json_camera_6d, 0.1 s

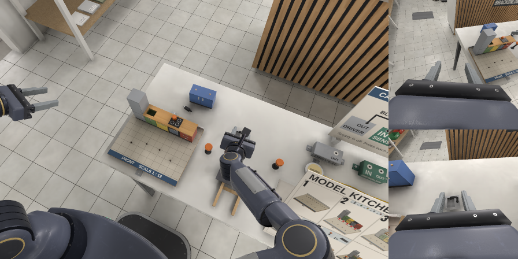R 180 10 908, 30 -46 84, 93 33 -15, 40. L -474 -106 774, 58 -28 76, 70 65 -30, 59. Base. Camera 1687, 0 -42 -91
{"right": {"position": [0.180, 0.010, 0.908], "rotation": [0.206, -0.825, -0.527, 0.931, 0.330, -0.154], "gripper": 0.040}, "left": {"position": [-0.474, -0.106, 0.774], "rotation": [0.412, -0.710, -0.571, 0.701, 0.648, -0.299], "gripper": 0.059}, "base": [0.000, 0.000, 0.000]}

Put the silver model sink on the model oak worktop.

{"right": {"position": [0.180, 0.010, 0.908], "rotation": [0.205, -0.824, -0.528, 0.931, 0.330, -0.154], "gripper": 0.010}, "left": {"position": [-0.474, -0.106, 0.774], "rotation": [0.412, -0.710, -0.571, 0.701, 0.648, -0.299], "gripper": 0.059}, "base": [0.000, 0.000, 0.000]}
